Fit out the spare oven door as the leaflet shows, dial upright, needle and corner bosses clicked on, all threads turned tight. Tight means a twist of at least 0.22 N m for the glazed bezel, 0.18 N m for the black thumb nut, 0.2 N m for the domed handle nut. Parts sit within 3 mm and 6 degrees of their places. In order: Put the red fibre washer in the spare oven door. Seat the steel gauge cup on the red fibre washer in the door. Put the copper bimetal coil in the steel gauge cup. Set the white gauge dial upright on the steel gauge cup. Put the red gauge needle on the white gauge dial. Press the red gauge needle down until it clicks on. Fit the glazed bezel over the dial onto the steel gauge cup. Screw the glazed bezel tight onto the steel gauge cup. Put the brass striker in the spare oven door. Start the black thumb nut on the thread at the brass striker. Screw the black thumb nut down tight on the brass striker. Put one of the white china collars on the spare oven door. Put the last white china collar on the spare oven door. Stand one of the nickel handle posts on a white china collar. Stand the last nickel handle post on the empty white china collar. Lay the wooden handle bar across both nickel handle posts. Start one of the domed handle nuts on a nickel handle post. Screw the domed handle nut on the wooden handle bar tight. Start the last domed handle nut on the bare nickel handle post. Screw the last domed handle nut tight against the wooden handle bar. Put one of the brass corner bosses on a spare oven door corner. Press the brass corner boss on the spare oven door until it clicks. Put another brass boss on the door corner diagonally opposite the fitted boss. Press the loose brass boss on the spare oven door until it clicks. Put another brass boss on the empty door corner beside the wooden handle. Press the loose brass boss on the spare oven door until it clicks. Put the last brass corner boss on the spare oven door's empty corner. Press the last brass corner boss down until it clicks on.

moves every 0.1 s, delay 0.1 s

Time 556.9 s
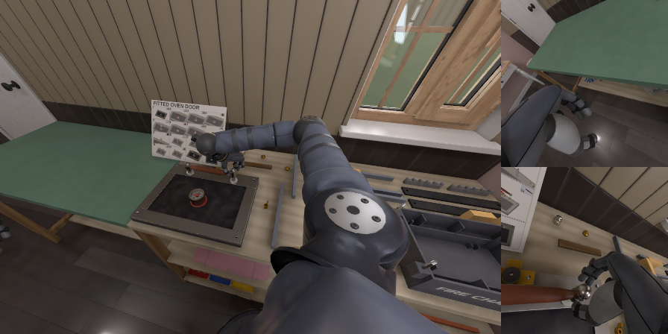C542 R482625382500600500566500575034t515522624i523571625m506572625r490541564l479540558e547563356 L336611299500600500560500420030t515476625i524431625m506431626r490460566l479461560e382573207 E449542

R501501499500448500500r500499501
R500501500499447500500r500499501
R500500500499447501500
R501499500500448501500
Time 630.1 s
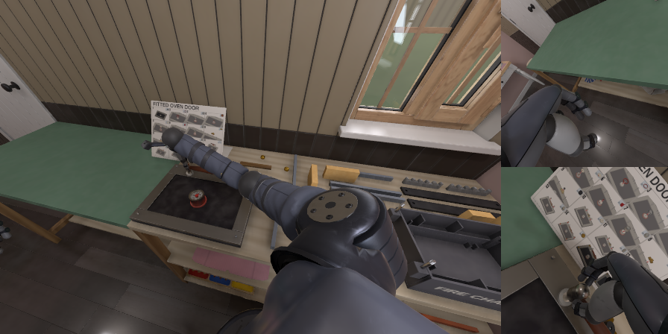C542 R429626395501600500473500596030t515526624i524571626m506571625r490540566l479540559e504601338 L335612299500600500560500420030t515476625i524431625m506431626r490460566l479461560e382574207 E449542

R501499499499449501500t500497501
R500499499499451501500t500496501 L499499499
R500498500500467501500
R501499501t499498500 L500500500
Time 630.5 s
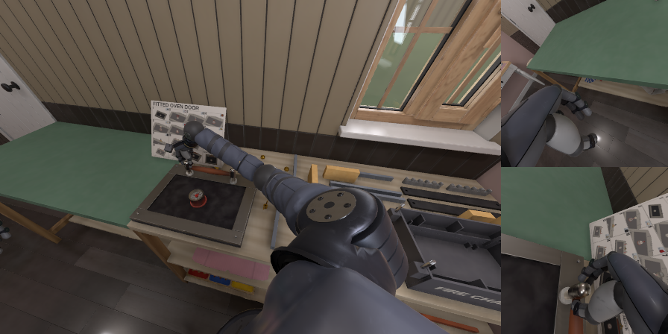C542 R429625395501600500417501556032t517523624i524571626m506571625r490540566l479540559e516599343 L335611299500600500560500420030t515476625i524431625m506431626r490460566l479461560e382574207 E449542

hold
Rt497498500
Rt497503500i500495500m500496500
Rt498504500i500493500m500495500
R500500501t498505500i500493500m500495500
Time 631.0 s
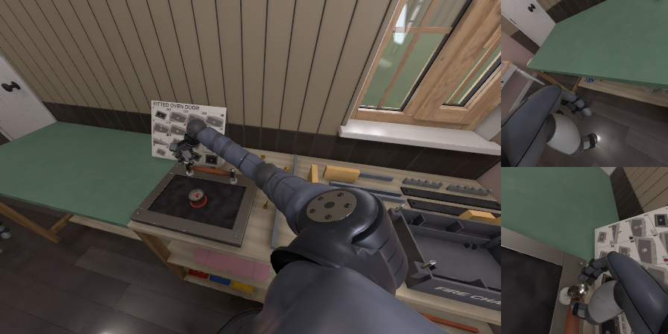C542 R429625395500600500414500551032t517523624i524570626m506570625r490540566l479540559e517598344 L335612299500600500560500420030t515476625i524431625m506431626r490460566l479461560e382574207 E449542

Rt498505500i500498500m500495500
Rt499505500i500498499m500495500
Rt500504500m500495500
Rt500505500m500495500
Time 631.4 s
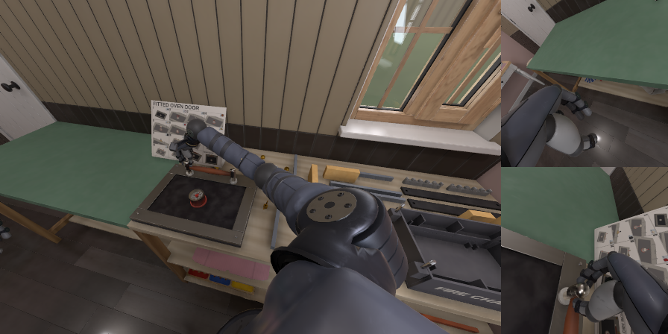C542 R429625395500600500414500552022t515528625i524566626m506564625r490540566l479540559e517598344 L336612299500600500560500420030t515476625i524431625m506431626r490460566l479461560e382574207 E449542

Rt500505499i499495499m500497499
Rt502519494i498488497m500491496r500500498l500500498
Rt503531487i497482494m500485492r500500497
Rt504534484i497480493m499483491r500500497l501500497
R500500499t505535484i497479493m499482491r500500497
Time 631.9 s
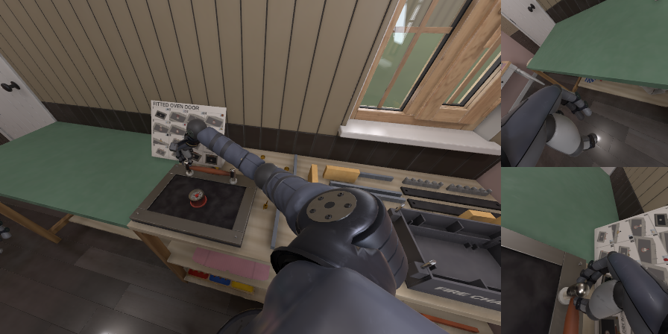C542 R430625395500600500414500551016t515532624i524565626m506561625r490540564l479540558e517598344 L335612299500600500560500420030t515476625i524431625m506431626r490460566l479461560e382574207 E449542

Rr500500497l501501498
Rt505534484i497479492r500500497l500500498
R500500499500501500500r500500497l500500498
R500500499500512500500
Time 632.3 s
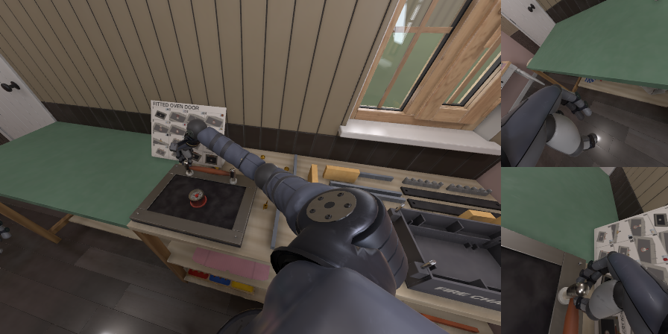C542 R430625395500600500414500552015t515532624i525564626m506561625r490540560l479540555e517598344 L335612299500600500560500420030t515476625i524431625m506431626r490460566l479461560e382574207 E449542

R499500499500525500500r500501497l500501498
R499500499500532500500
R500500499500534500500
R500500500500534499500t511535484i496483494r500501499l500501498
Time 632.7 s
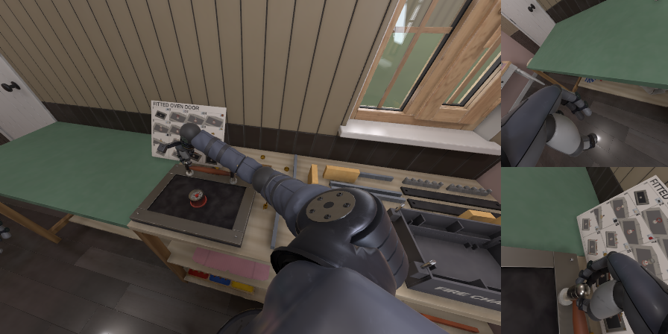C542 R429625395500600500434500575014t510532624i525562625m507562625r490541558l478541553e515600342 L335612299500600500560500420030t515476625i524431625m506431626r490460566l479461560e382574207 E449542

R500500500500534499500t514534484m498480490
R500499500500534500500
R500499500500533500500t518533484i494482493m500483491r500501499
R499499500500522499500i494481492m502487493
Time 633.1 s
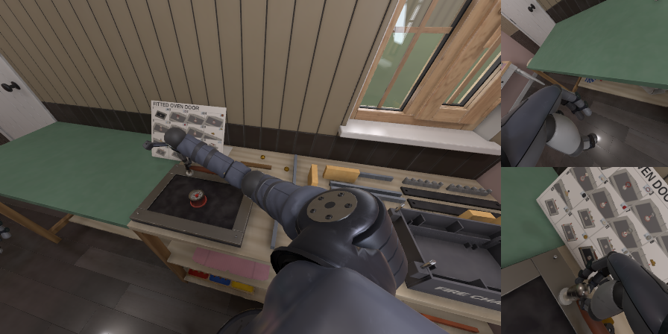C542 R429625395499600500483500599009t506535623i527562625m503557624r490542557l478542551e506601339 L335612299500600500560500420030t515476625i524431625m506431626r490460566l479461560e382574207 E449542

R499499500
Rt517531485i497479491m500494497r499501500
R494498499t517530485i496478491m500500501 L499501499
R494498499500499501500t517529486i496479491m500496498 L498501499
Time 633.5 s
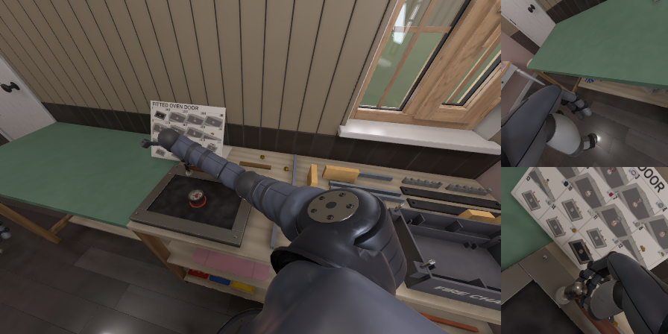C542 R430626395501600500497500600003t509537622i525562625m506549620r490543556l478542551e501600337 L335611299500600500560500420030t515476625i524431625m506431626r490460566l479461560e382574207 E449542

hold
Rt518530485
R499500500500500500500
hold
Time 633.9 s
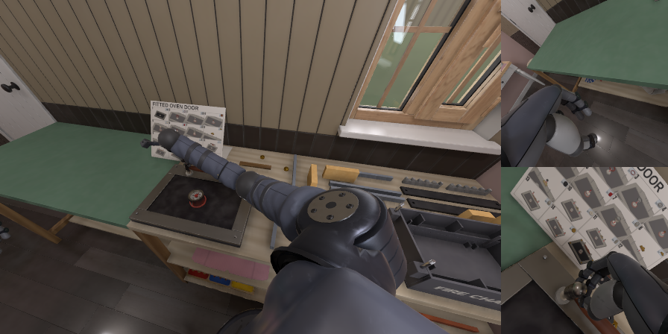C542 R430626395500600500498500600003t510537622i526562625m506548620r490543556l478542551e501600337 L335611299500600500560500420030t515476625i524431625m506431626r490460566l479461560e382574207 E449542

Rt517529485i494478490
R496500500
R497500500t516526488i495479492m500498499 L500501501
Rt508512496i499490497m500499499
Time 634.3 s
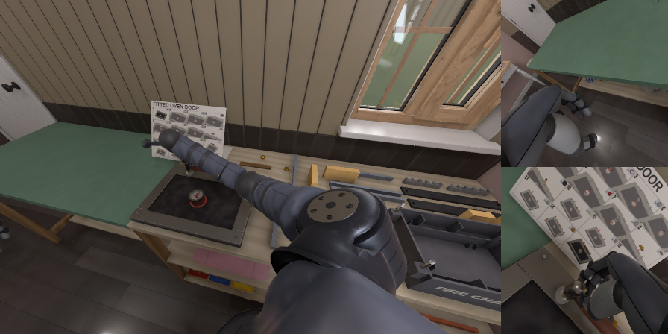C542 R431626395501600500498500600003t511537622i524563625m506547619r490543556l478542551e502601337 L335611299500600500560500420030t515476625i524431625m506431626r490460566l479461560e382574207 E449542

Rt499500500i501500500m500501500
Rt500498500i501502500m500502500
Rt500498500i501503500m500503501
Rt502497500i501504500m500504501
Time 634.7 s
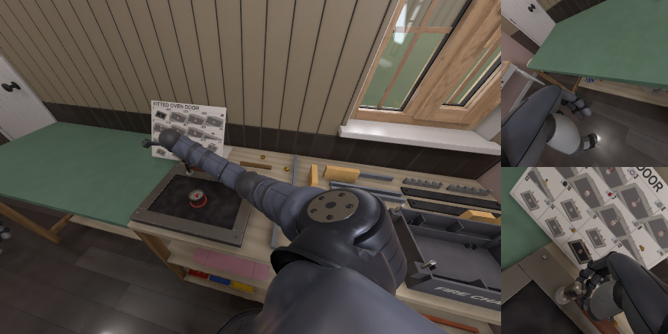C542 R431626395500600500498500600007t509535623i525565626m506548619r490543556l478542551e502601337 L335612299500600500560500420030t515476625i524431625m506431626r490460566l479461560e382574207 E449542

R498500500t503490501i500508500m500516504r500499502l500499501
Rt506487501i499506499m500523504r500500504l501498505
R499500500t506487501i498503500m500524504r500499504l500499504
Rt503495501m500511502r501497504l500500504
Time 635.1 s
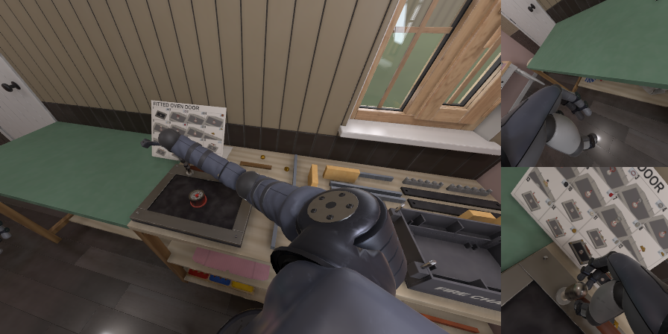C542 R431626395500600500498500600031t513523624i525572625m506567623r490542559l478540554e502601337 L335612299500600500560500420030t515476625i524431625m506431626r490460566l479461560e382574207 E449542

Rt501500500i499499500m500501501r500498504l501499504
R499499500500487500500m500496501r500499505l501499504
R496498499500471500500t500502500
R497498499499462500500
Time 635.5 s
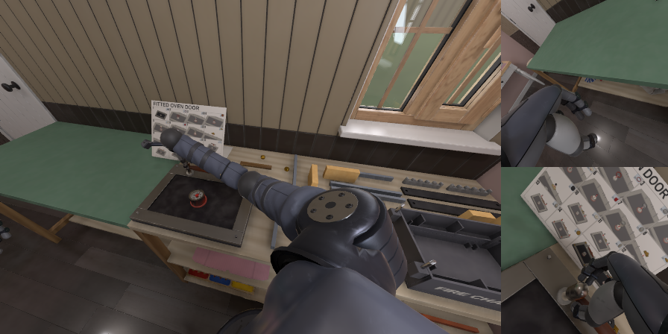C542 R430626395500600500490500600036t515521624i524571625m506573625r490540564l479539558e504601338 L335612299500600500560500420030t515476625i524431625m506431626r490460566l479461560e382574207 E449542

R499499500499460501500l500500501
R500499501500471501500
R500500500500487501500
hold
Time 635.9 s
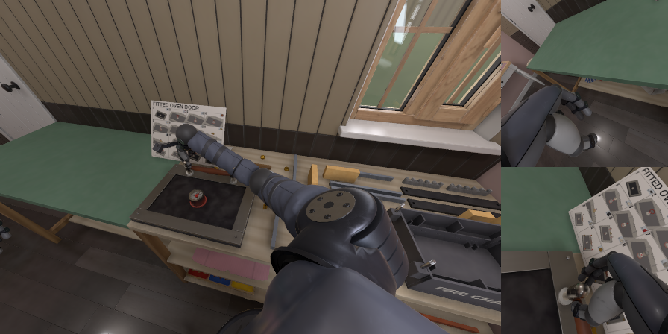C542 R429625395500600500441500581034t515522624i524571625m506571626r490540566l478539560e512601341 L335612299500600500560500420030t515476625i524431625m506431626r490460566l479461560e382574207 E449542

hold
hold
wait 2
R501499499
hold
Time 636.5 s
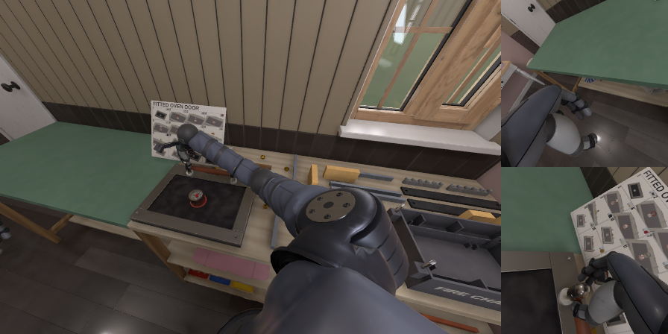C542 R429625395500600500441500580034t515522624i524571625m506571626r490540566l478539560e513601341 L335612299500600500560500420030t515476625i524431625m506431626r490460566l479461560e382574207 E449542

hold
R500500500
hold
Rt500504500i500496500m501495500
hold
Rt499504500i500496500m500494499
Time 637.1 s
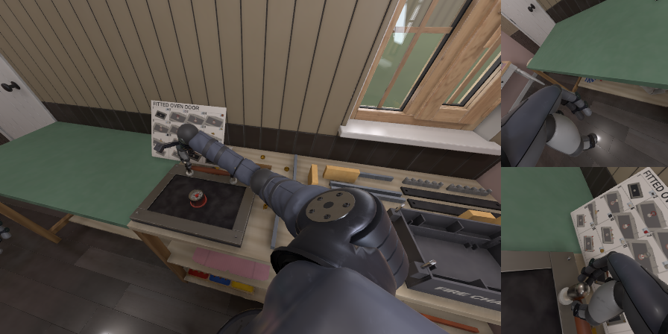C542 R429625395500600500441500581030t516524624i524569625m506569626r490540566l478539560e513601341 L335612299500600500560500420030t515476625i524431625m506431626r490460566l479461560e382574207 E449542

Rt499503500i500496500m500494499
Rt500503500i500496500m500495500
Rt500504500i500495500m500501500
Rt500504500i500501500m500501500
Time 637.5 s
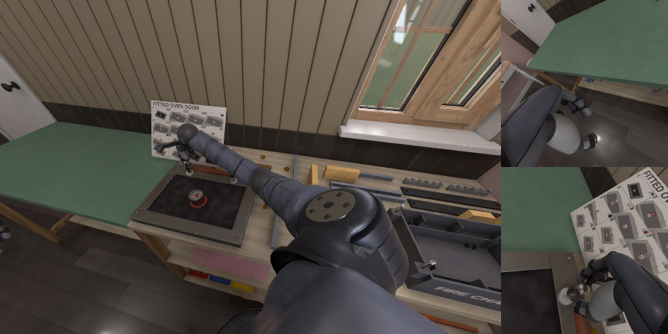C542 R429625395500600500441500581021t515528624i524565626m507563626r490540566l478539560e513601341 L335612299500600500560500420030t515476625i524431625m506431626r490460566l479461560e382574207 E449542

Rt500502499i499498499m500497499
Rt502515496i498491497m499490497r500500498l501500498
Rt503527490i498483495m499484494r500500497
Rt503524492i498486496m499487495l501500497
Rt503524491r500500497
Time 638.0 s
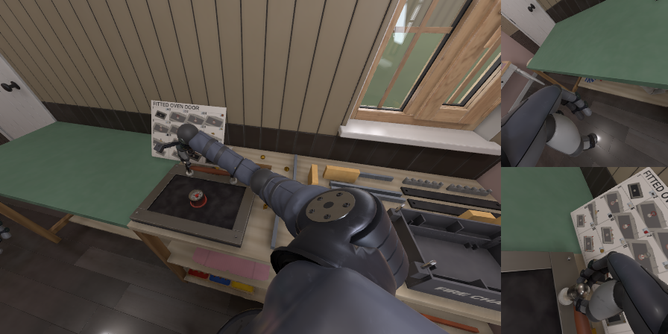C542 R429625395500600500441500581017t514531624i524564625m506562625r490540564l479539558e513601341 L335612299500600500560500420030t515476625i524431625m506431626r490460566l479461560e382574207 E449542

R500500499500502500500t504525490i497486495m499487494r500500497l501500497
R500500500500509500500t503522492i498487496m500489495
R500500500500516500500t504525490i498486495m500487494r500500497l500500498
R500500500500519499500t505528488i498484494m500485493l500500498
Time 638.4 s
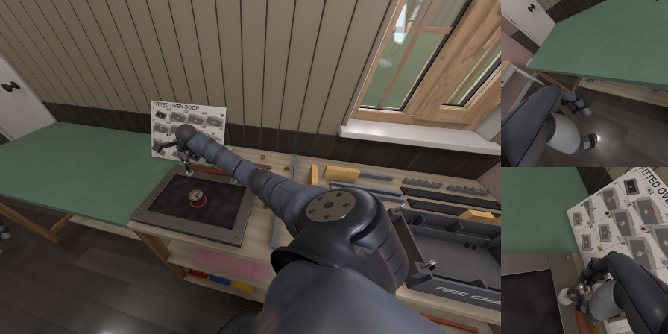C542 R429625395500600500448500585017t513531624i524563625m506562625r490540561l479539555e512602341 L335612299500600500560500420030t515476625i524431625m506431626r490460566l479461560e382574207 E449542

R501500500500519499500t507532486i497483494m499483492r500501497l500501498
R501499500500519500500t509532486l500501498
R501499500501517500500t511532486m498482491
R501499500501510500500t512532486r500501499l500501499
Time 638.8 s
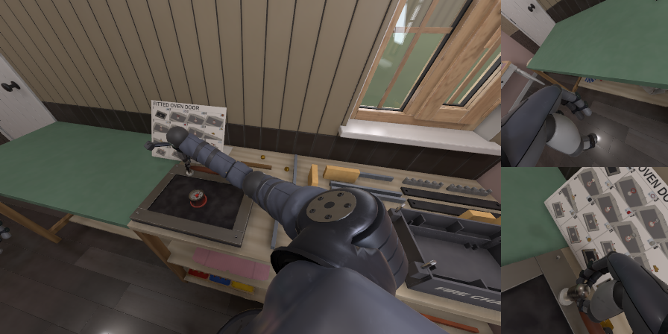C542 R429625395500600500470500595015t509532623i524562625m506562625r490541558l479540552e507602339 L336612299500600500560500420030t515476625i524431625m506431626r490460566l479461560e382574207 E449542

R501499500
Rt514531486i496482493m502487494r500501499l500501499
hold
R500499500499503500500
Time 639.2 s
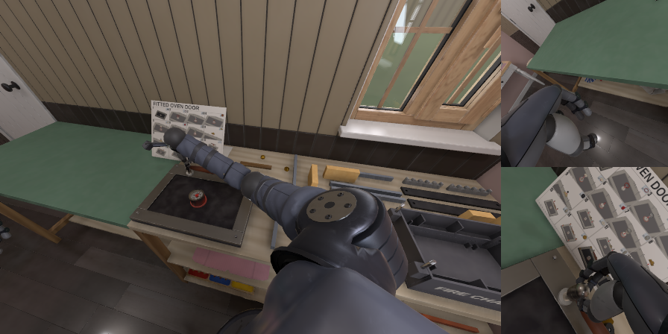C542 R430625395500600501478499598014t509532623i525563625m505559624r490542557l478541551e506602338 L335612299500600500560500420030t515476625i524431625m506431626r490460566l479461560e382574207 E449542

R499499499499510500500t514531486i496480492r499502499
R494499497500513500500i497480492m499494497 L499500499
R494499498500509500500i497478491m500503502
L498501499
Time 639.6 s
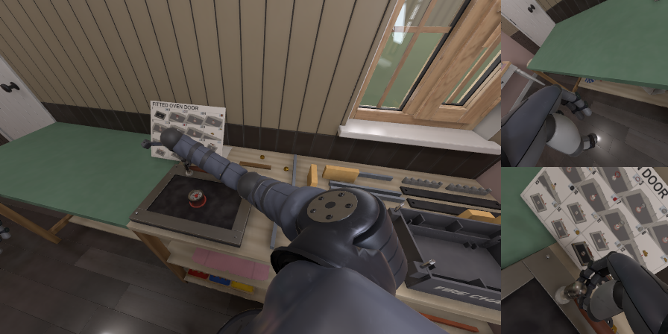C542 R430625395500600500492500600005t510536622i524563625m506548619r490543556l478542551e503601337 L335611299500600500560500420030t515476625i524431625m506431626r490460566l479461560e382574207 E449542

hold
hold
R499500500500500500500t515527486i495478490 B500500500
hold
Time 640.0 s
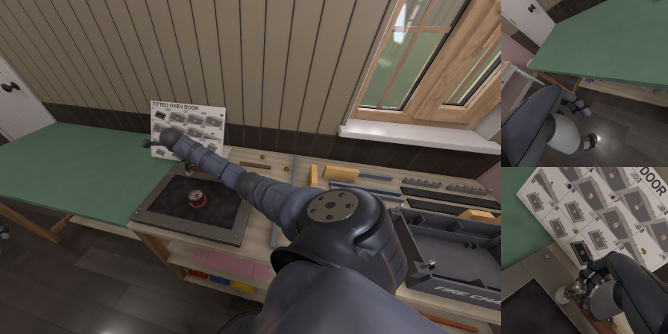C542 R430625395500600500493500600006t510536622i525563625m506551621r490543556l478542551e502601337 L335611299500600500560500420030t515476625i524431625m506431626r490460566l479461560e382574207 E449542

Rt515526488i495479491m499495497
hold
R500500500500500500500
hold
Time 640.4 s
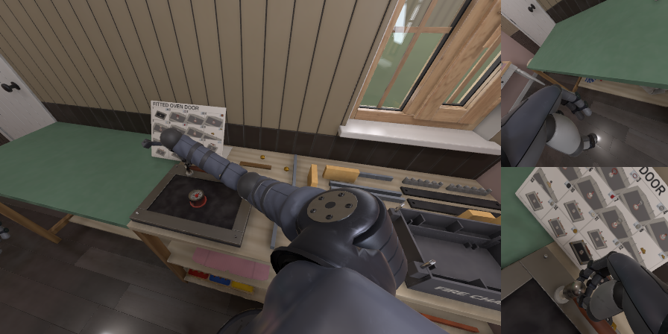C542 R431625395501600500493500600004t512536622i525563625m505548619r490543556l478542551e503601337 L335611299500600500560500420030t515476625i524431625m506431626r490460566l479461560e382574207 E449542

hold
hold
R500500500
hold
hold
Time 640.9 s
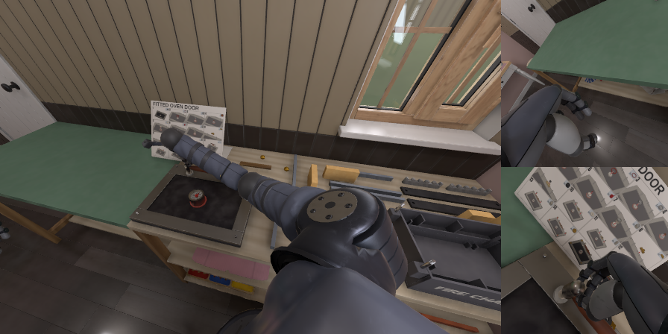C542 R432625395501600500494500600003t514537622i525563625m505547619r490543556l478542551e503602337 L335612299500600500560500420030t515476625i524431625m506431626r490460566l479461560e382574207 E449542

Rt503527487i498483494m500495499
R493500496t499512493i498488496 L498501499
Rm500496499 L498501497
R494500495t500512492i498487496m500497499
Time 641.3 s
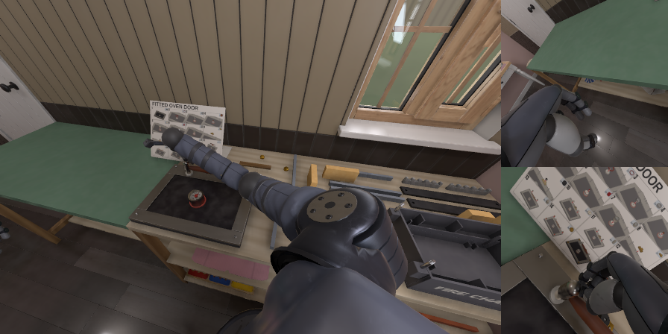C542 R433625396501600500494500600000t519553617i524555623m505544618r490543556l478542551e503602337 L335611299500600500560500420030t515476625i524431625m506431626r490460566l479461560e382574207 E449542

Rm500497499
Rt500511491i499488496
Rt500501497i499496499m501504502r500499502l500499501
Rt498478505i501509502m501519506r500497506l500499503
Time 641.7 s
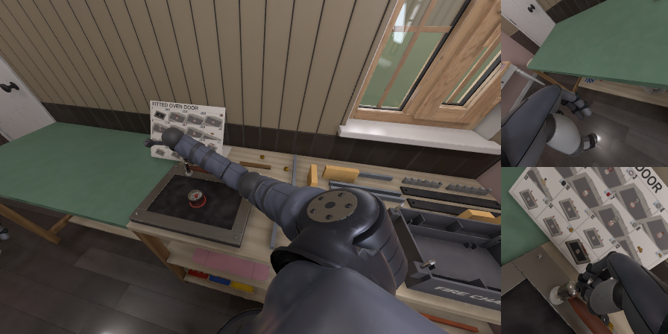C542 R433625396501600501495499600000t516556614i524554624m505542618r490543556l478542551e503601337 L335611299500600500560500420030t515476625i524431625m506431626r490460566l479461560e381574206 E449542

Rt498464509i503519504m500526507r500498508l501497506
Rt497464509i502519503m501525507r500499507l501498507
Rt498463509i499512500m501516503 L499500500
R499502499t501482503i498503499r500500502 L500500501
